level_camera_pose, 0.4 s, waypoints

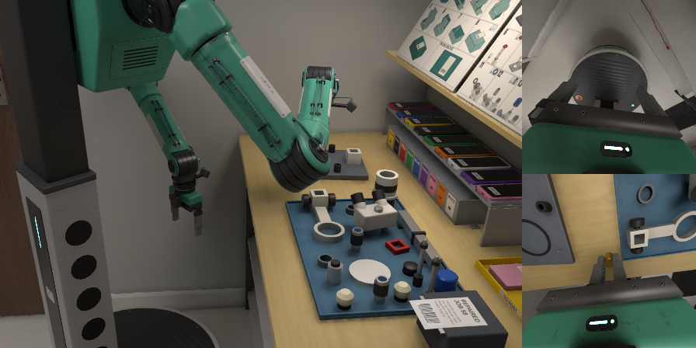R 153 559 1302, -1 100 -1, 12 -1 -99, 15. L -220 842 1399, 0 100 0, 68 0 -73, 110. Base. Camera 1494, 1 43 90, 100 -2 0
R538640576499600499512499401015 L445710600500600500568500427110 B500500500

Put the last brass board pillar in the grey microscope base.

R533648608499600500516500401000 L445711600500600500568500427110
